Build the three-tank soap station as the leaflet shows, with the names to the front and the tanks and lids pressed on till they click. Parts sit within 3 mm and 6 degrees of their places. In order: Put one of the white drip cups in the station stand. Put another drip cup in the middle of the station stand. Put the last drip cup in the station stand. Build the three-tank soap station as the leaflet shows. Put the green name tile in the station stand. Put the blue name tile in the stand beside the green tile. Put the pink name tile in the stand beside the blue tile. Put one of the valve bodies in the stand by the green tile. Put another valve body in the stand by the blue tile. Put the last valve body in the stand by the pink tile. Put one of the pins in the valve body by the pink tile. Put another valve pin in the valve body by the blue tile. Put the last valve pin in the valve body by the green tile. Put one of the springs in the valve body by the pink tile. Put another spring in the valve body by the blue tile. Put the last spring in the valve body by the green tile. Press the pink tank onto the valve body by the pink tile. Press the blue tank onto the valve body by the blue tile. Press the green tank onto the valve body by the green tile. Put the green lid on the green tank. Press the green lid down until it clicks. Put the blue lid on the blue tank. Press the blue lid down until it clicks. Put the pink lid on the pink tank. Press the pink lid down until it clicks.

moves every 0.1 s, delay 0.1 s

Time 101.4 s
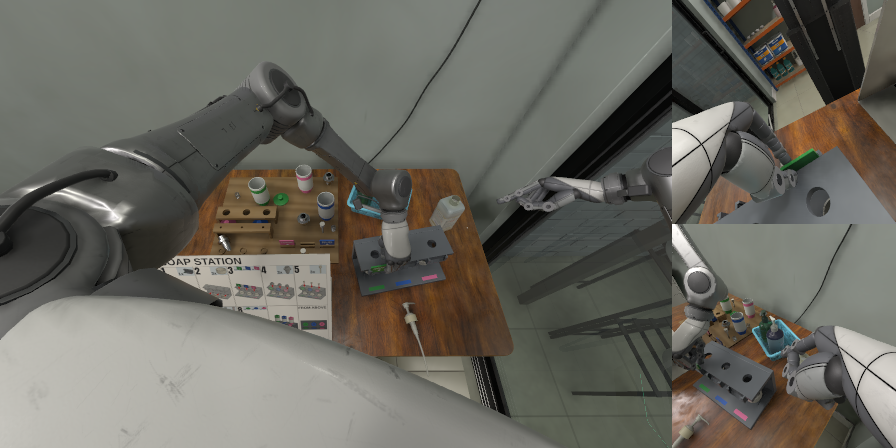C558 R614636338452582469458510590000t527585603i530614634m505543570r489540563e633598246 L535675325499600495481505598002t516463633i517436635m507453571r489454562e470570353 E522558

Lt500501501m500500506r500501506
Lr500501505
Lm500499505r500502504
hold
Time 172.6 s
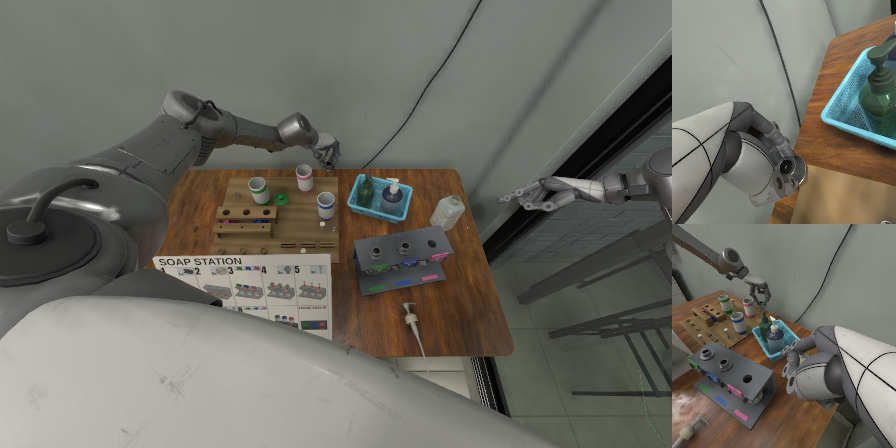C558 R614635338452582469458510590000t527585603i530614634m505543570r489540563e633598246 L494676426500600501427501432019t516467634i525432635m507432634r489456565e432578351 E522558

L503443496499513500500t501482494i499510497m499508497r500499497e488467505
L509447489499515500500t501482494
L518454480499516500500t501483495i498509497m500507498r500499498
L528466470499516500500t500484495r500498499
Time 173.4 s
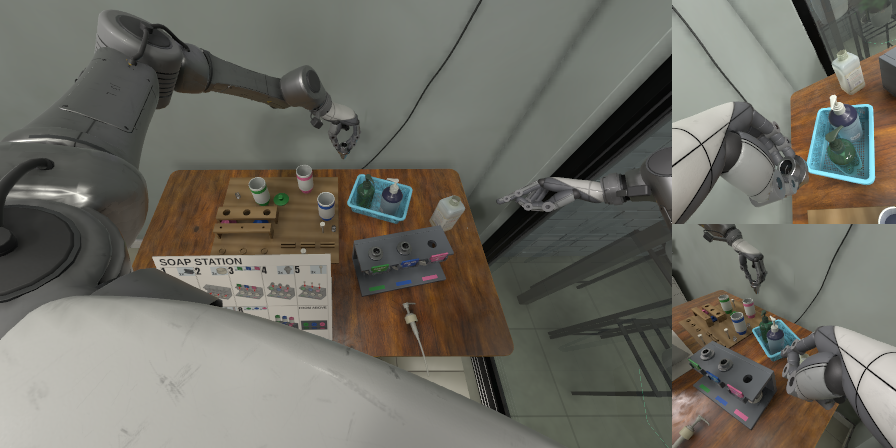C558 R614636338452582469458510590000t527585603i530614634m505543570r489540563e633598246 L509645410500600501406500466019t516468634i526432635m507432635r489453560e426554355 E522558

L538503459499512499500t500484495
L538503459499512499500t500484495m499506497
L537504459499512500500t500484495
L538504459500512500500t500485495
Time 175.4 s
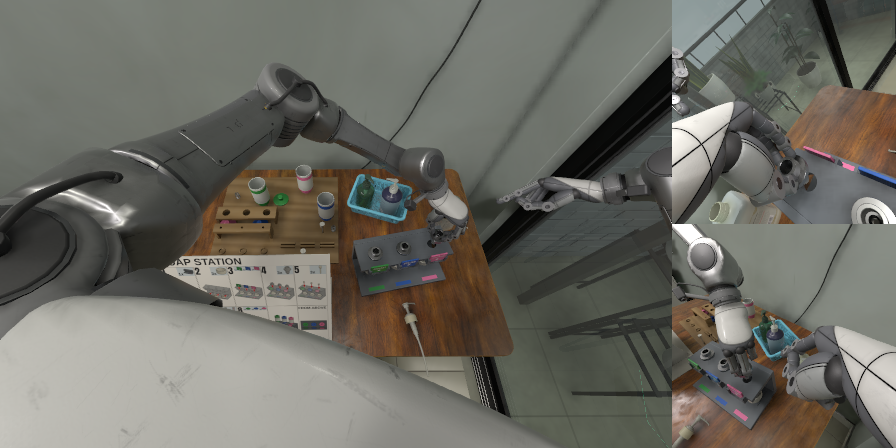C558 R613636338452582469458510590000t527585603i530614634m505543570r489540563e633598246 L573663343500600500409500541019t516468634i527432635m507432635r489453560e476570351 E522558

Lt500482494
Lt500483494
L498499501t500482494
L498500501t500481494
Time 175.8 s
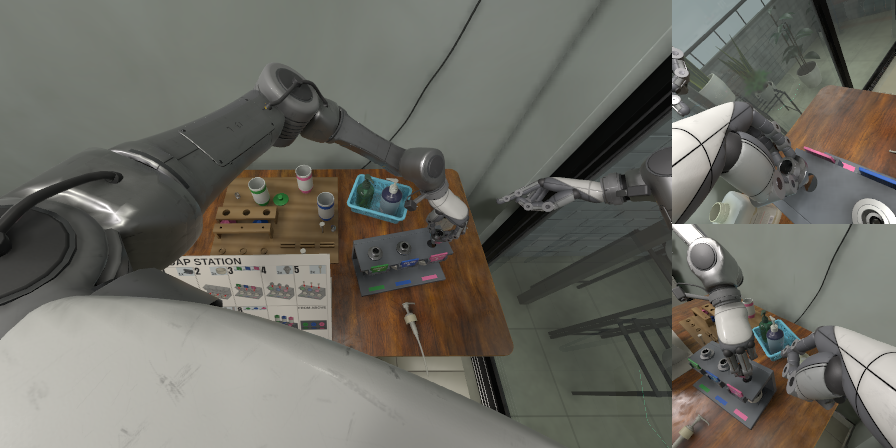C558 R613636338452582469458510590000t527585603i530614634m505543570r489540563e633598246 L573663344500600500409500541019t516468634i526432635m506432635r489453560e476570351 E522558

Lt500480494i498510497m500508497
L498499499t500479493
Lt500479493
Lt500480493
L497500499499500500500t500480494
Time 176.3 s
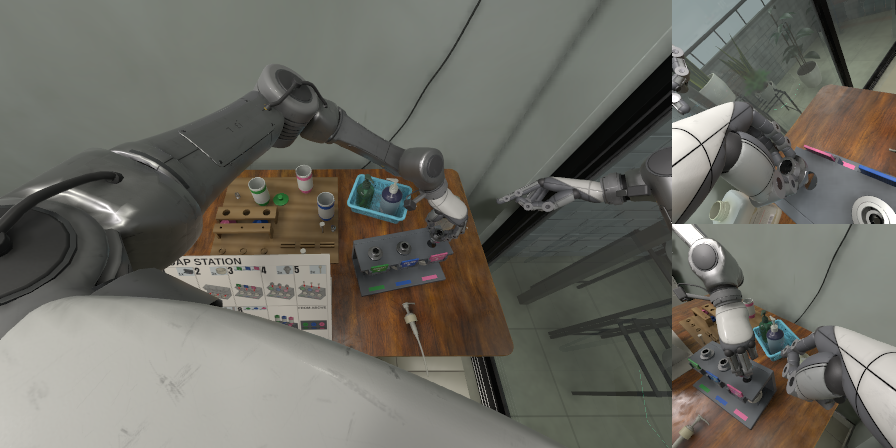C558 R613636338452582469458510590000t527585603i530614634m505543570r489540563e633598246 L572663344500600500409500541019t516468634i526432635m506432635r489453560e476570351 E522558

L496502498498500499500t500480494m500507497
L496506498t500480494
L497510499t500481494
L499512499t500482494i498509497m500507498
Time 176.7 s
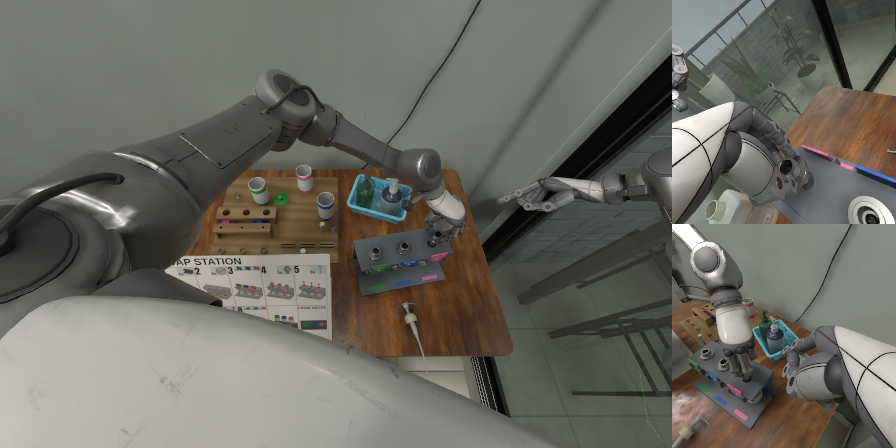C558 R613636338452582469458510590000t527585603i530614634m505543570r489540563e633598246 L572665344501600498409502541019t516468634i526432635m506432635r489453560e475573351 E522558

L499512499t499483495
L499512499t499483495m500506498
L498511500t499483495
L498509499t499484495
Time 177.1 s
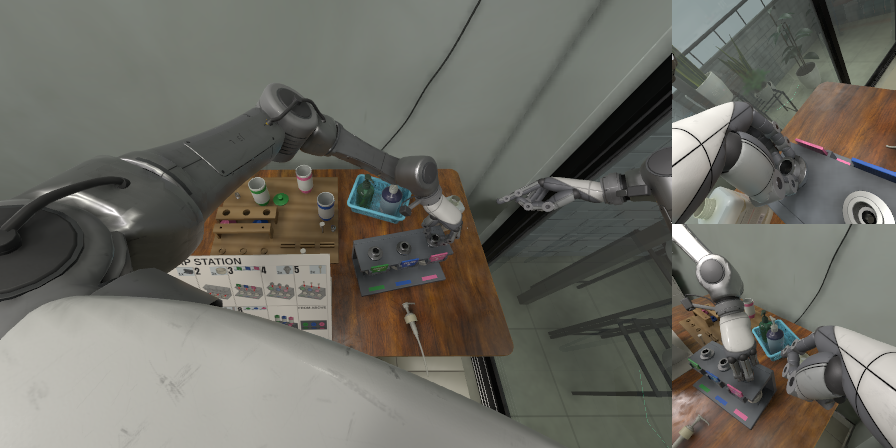C558 R613636338452582469458510590000t527585603i530614634m505543570r489540563e633598246 L572670344501600498409502541019t516468634i526432635m507432635r489453560e475578349 E522558

L499506499t499484495i499508498
L499503499t499484495
Lt499484495
Lt499485495
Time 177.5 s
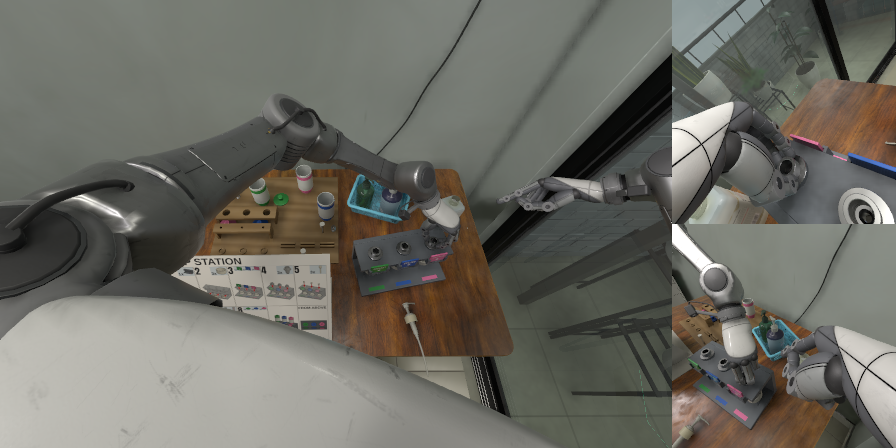C558 R613636338452582469458510590000t527585603i530614634m505543570r489540563e633598246 L572674344501600498409502541019t516468634i526432635m507432635r489453560e476581347 E522558

Lt499485495
Lt499485496
Lt499484495
Lt499483495i498509497
Lt499483495
Lt499483495
Lt499483495
Lt499483494
Lt499483494
R498499500 Lt499490498i499505499m500504499
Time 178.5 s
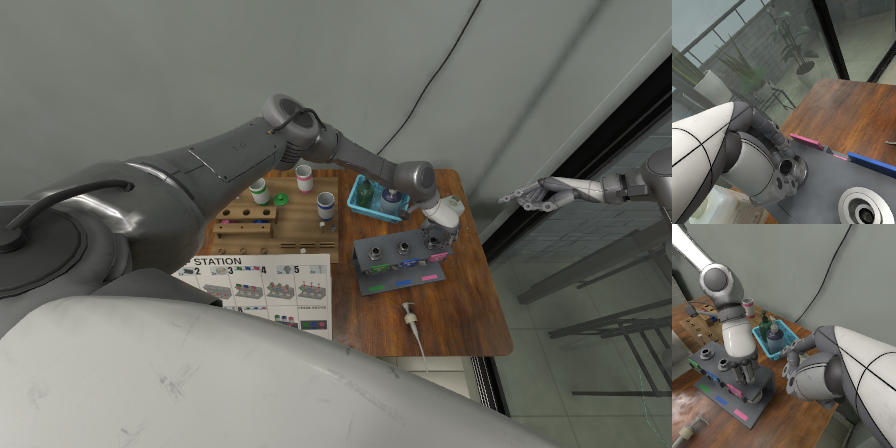C558 R613636338452582469458510590000t527585603i530614634m505543570r489540563e633598246 L572674344501600498409502541019t516468634i526432635m507432635r489453560e476581347 E522558

Lt500499500i500501500m500501500
R498498499 Lt500501500i500499500m500499500
hold
Lt500501500i500499500m500499500
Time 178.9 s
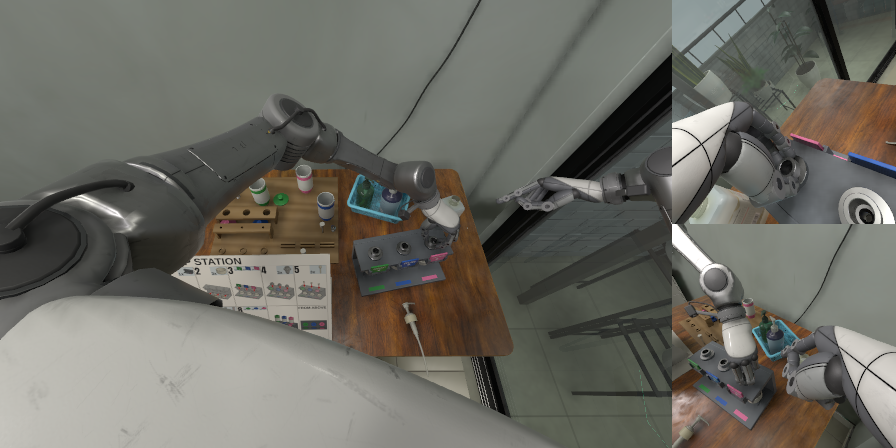C558 R613636338452582469458510590000t527585603i530614634m505543570r489540563e633598246 L572674344501600498409502541022t515470634i526431636m507431635r489453560e476581347 E522558

Li500499500m500499500
Lt499504500i500495500m500495500
Lt499507500i500491500m500490500r500502505
Lt499506500m500492500r500503507
Lm500496500r500503507
Lr500501506
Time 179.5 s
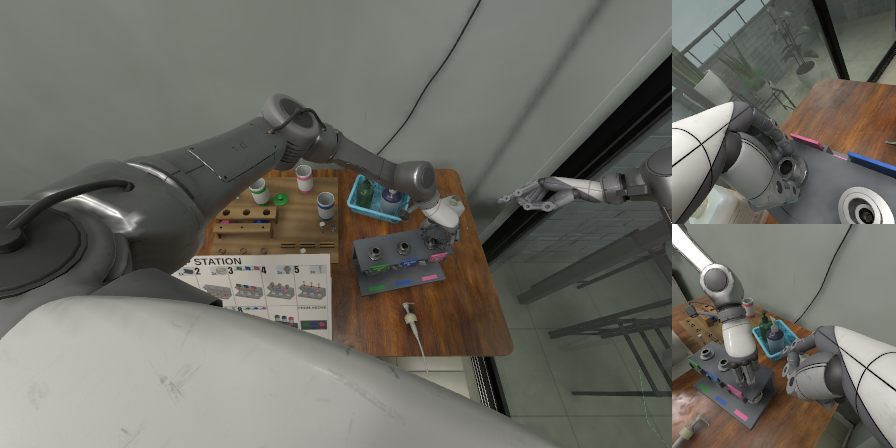C558 R613636338452582469458510590000t527585603i530614634m505543570r489540563e633598246 L572674344501600498409502541037t514476634i526423636m507422635r489455564e476581347 E522558

hold
Lr500500503
L498498499
L498492499
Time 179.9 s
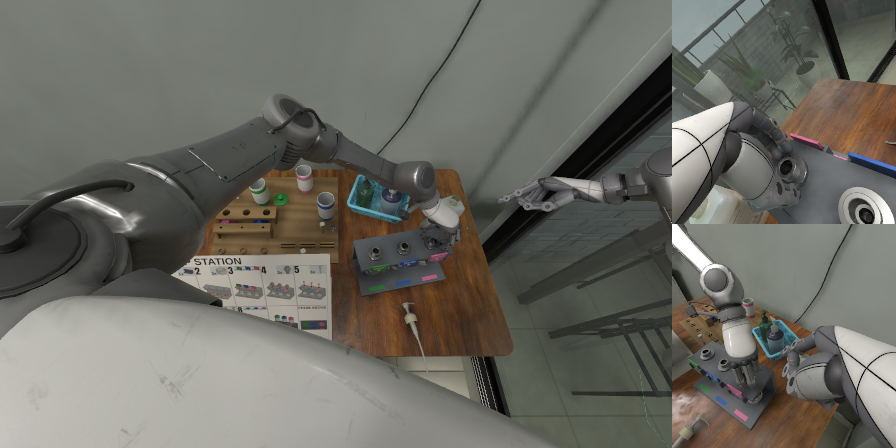C558 R613636338452582469458510590000t527585603i530614634m505543570r489540563e633598246 L572674344501600498409502541039t514477634i526422636m507421635r489456570e476581347 E522558

L499482499
L492479502500502500500
L476485507500506500500
L461493511500508500500
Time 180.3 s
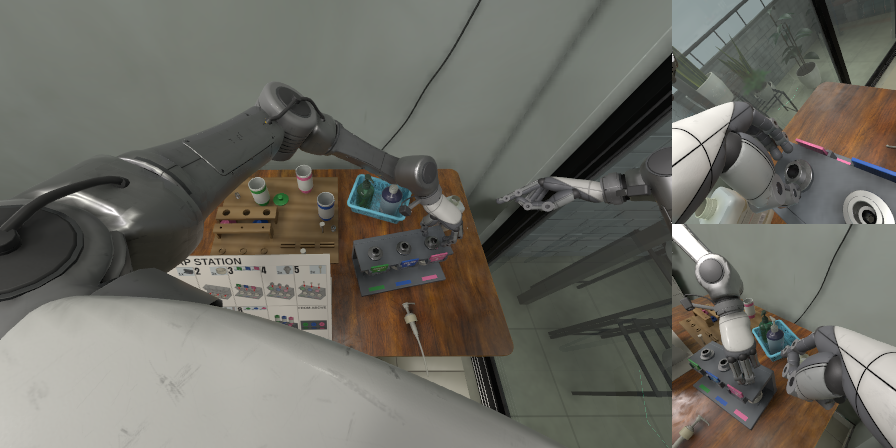C558 R613636338452582469458510590000t527585603i530614634m505543570r489540563e633598246 L571668344501600498409502542039t514477634i526421636m507421635r489456571e474576350 E522558

L453499514500508500500
L450503515500507500500
L449505515500507501500
R499499499 L450506514500507501500
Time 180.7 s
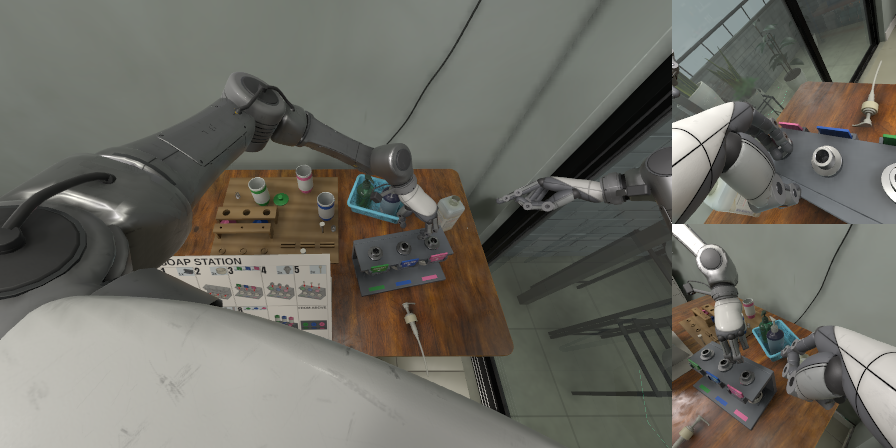C558 R613636338452582469458510590000t527585603i530614634m505543570r489540563e633598246 L553667350501600499414502551039t514477634i526421636m507421635r489456571e459575353 E522558

L450506514500507501500
L449505515499508501500
L450505515499508500500
L450506515500508500500
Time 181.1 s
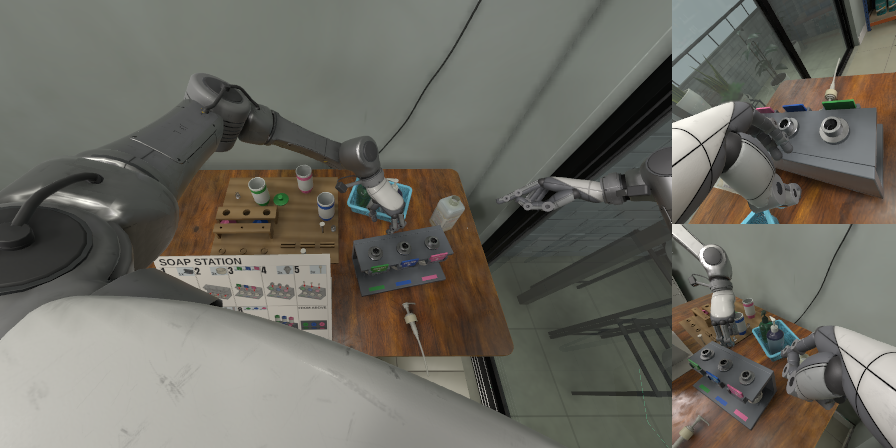C558 R613636338452582469458510590000t527585603i530614634m505543570r489540563e633598246 L532670357501600499420501560039t514477634i526421636m507421635r489456571e444575354 E522558

L451505515500507501500
L451505515500507501500
L451506514500506501500
L452507514500506501500
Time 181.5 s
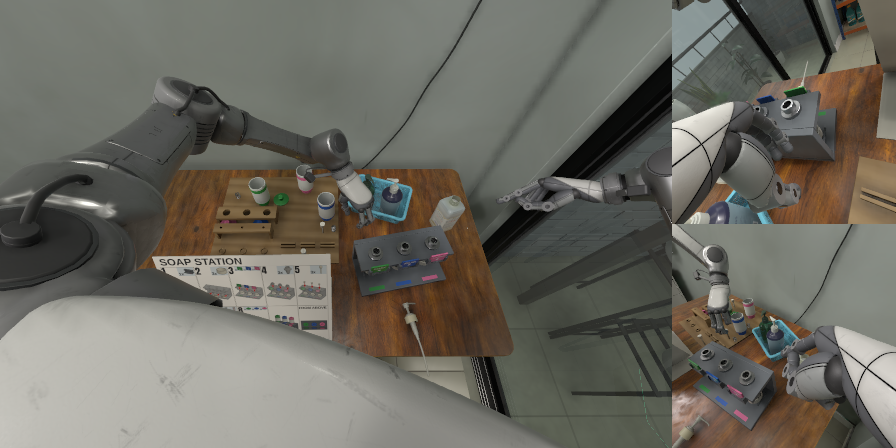C558 R613636338452582469458510590000t527585603i530614634m505543570r489540563e633598246 L512672363501600499427501569039t514477634i526421636m507421635r489456571e431576352 E522558

L455507513500506501500
L462508511500506501500
L473509508500506500500
L484508504501505500500
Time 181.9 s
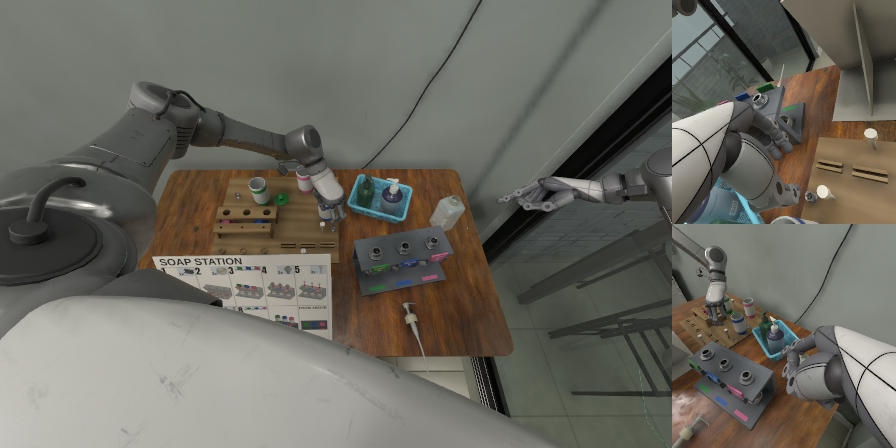C558 R613636338452582469458510590000t527585603i530614634m505543570r489540563e633598246 L493675369500600499434501575039t514477634i526421636m507421635r489456571e423576350 E522558

L494504501501503501500
hold
L500499499
hold
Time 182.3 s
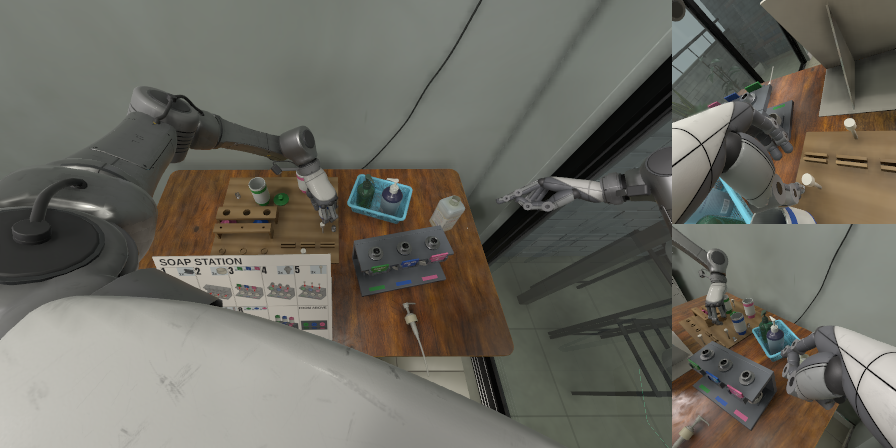C558 R613636338452582469458510590000t527585603i530614634m505543570r489540563e633598246 L489678371500600500437500578039t514477634i526421636m507421635r489456571e423578349 E522558

hold
hold
R500499498 L500499498
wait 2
L500499499
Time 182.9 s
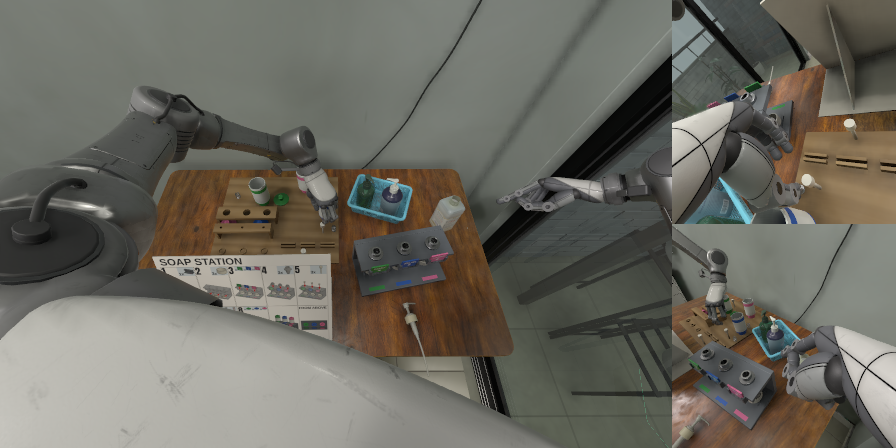C558 R614636338452582469458510590000t527585603i530614634m505543570r489540563e633598246 L489678370500600500437500578039t514477634i526421636m507421635r489456571e423578349 E522558

hold
L500501499t500498500i499502500m500501500
L500510499t501495500i499505500m500505500
L500522499t501491499i499505499m500504499
L499528498t500499500i500502500m500501500
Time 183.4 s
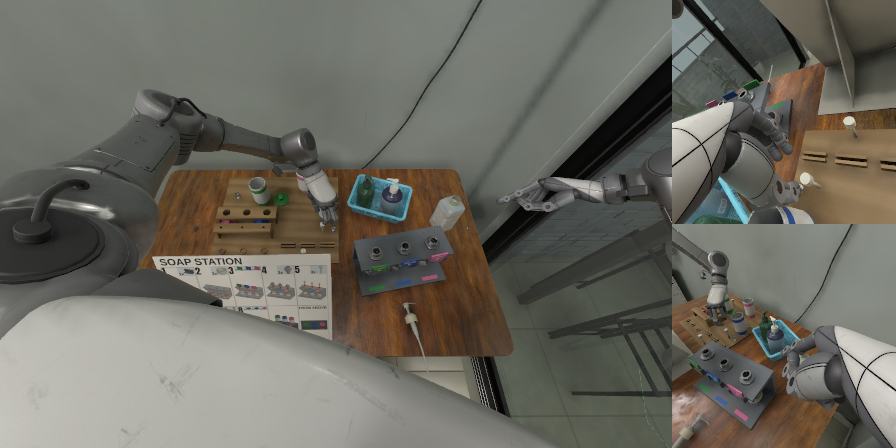C558 R614636338452582469458510590000t527585603i530614634m505543570r489540563e633598246 L489681371500600500437500578033t515474634i525425636m507424635r489456571e424579349 E522558

L499527498500500500500t499500500i500501500m500501500
L499521499t501489498i500506499m500506499r500500498
L500514499t500501500i500501500m500501500r500500501
L500507499t500502500r500500501
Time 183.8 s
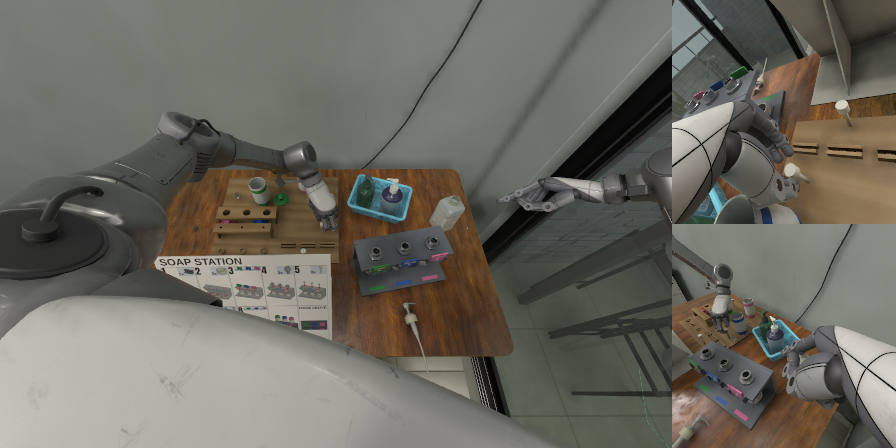C558 R614636338452582469458510590000t527585603i530614634m505543570r489540563e633598246 L489692370500600499437500578022t516467633i525429635m507428634r489456570e429588346 E522558

L499502498r500500501
hold
L499499499
Lt500499500i500501500m500501500
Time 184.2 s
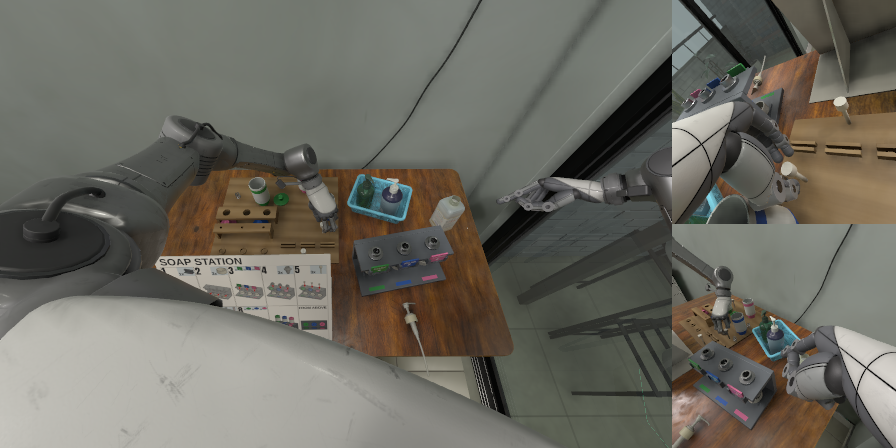C558 R614636338452582469458510590000t527585603i530614634m505543570r489540563e633598246 L489693370500600500437500578029t515472634i525427635m507426635r489456571e430589346 E522558

Lt501496500i500505500m500504500
Lt501493500i500508500m500508500
Lt502490500i500505500m500510500
Lt500497500i500505500m500504500
Lt500498500i500504500m500504500
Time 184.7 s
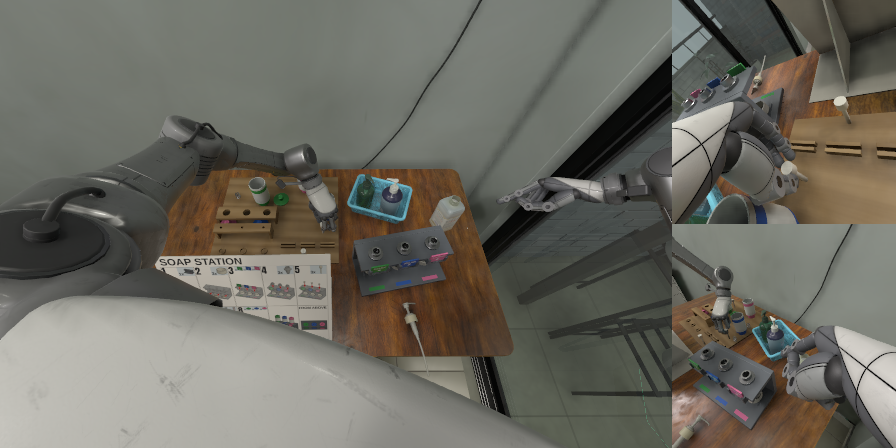C558 R614636338452582469458510590000t527585603i530614634m505543570r489540563e633598246 L489693370500600500437500578014t516464634i525434636m507435635r489456571e430589346 E522558

Li500501500m501500500
Lt501488497i499506498m500506498r500500499
Lt502476491i498511495m499511495r500500497
Lt502477491
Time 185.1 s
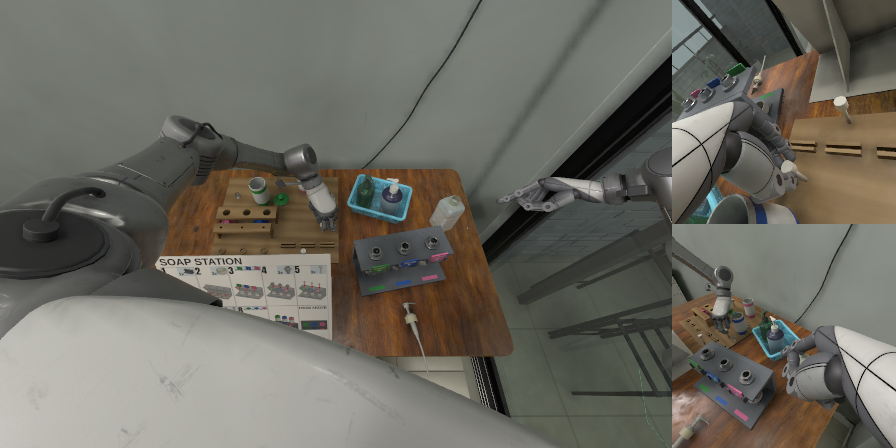C558 R614636338452582469458510590000t527585603i530614634m505543570r489540563e633598246 L489693370500600500437500578010t516462634i525436635m507437635r489456571e430589346 E522558

L500498499t502480492i498511496m499511495r500500497
L500488499t501482493i498512496m500509496r500500497
L502476498500499500500t501482494r500500497
L513467494500497500500t501482493r500500497
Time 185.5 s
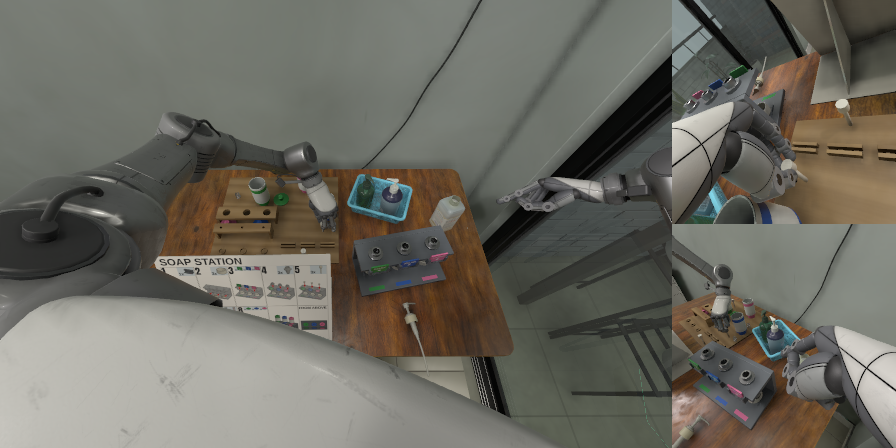C558 R613636338452582469458510590000t527585603i530614634m505543570r489540563e633598246 L489690370500600500437500578007t517461633i526436635m506438634r489456567e429588346 E522558

L527464490500495500500t501483494r500499497
L538467487499495500500t500485495i498510496m500507497r500499497
L545472485499496499500t500485495r500499497
L549476484500496499500t500486496i498509497m500506498
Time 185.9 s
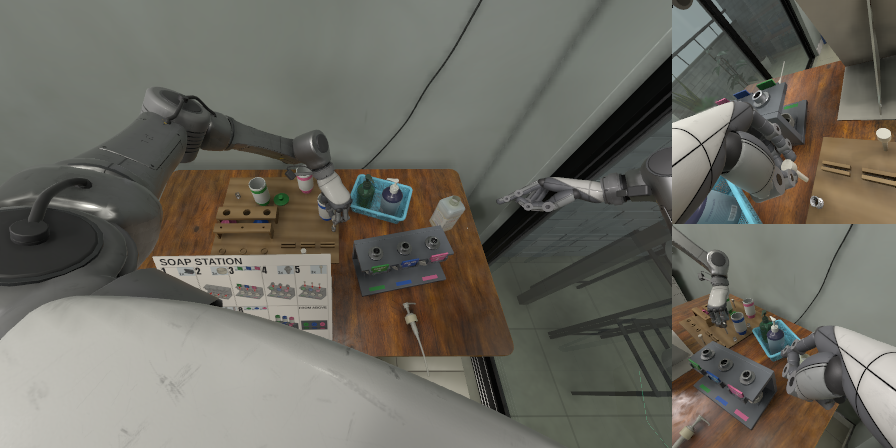C558 R614636338452582469458510590000t527585603i530614634m505543570r489540563e634598246 L502676367499600500432500574007t517461633i526437635m507439634r489455563e427579350 E522558

L549478483500496499500t500487495r500499498
R499499499 L549479482500496500500t500486495
L549479483500496500500t500487495m500505497r500498499
L550479483500496499500t500488496i498508497
